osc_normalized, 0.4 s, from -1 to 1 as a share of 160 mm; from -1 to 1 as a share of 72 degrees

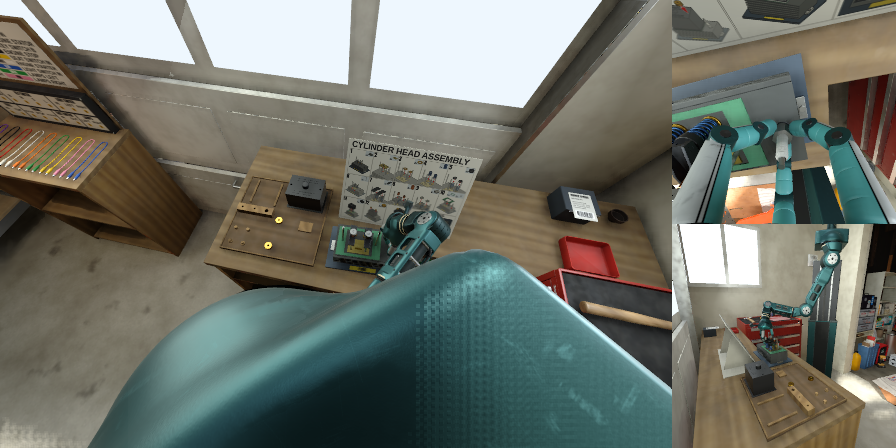R 222 -399 945, 0 1 -100, -100 4 0, 17, tips 0 -19 152, 14 8 152, -14 8 152. Base. Head -39 61. Camera 80 -42 1710, 37 -30 -88, -63 -77 0

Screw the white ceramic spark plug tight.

[-0.002, -0.001, -0.002, -0.003, 0.003, -0.283, 0.96, 0.000, 0.007, -0.003, -0.012, -0.008, -0.007, 0.016, -0.008, -0.005, 0.000, 0.000, 0.000, 0.000, 0.000]
